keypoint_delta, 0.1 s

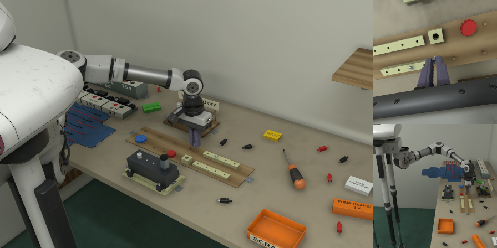R -21 827 1152, 0 100 -2, -80 1 59, 8. Camera 892, -3 55 84, 100 6 0

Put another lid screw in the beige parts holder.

R532505504497500503504500498
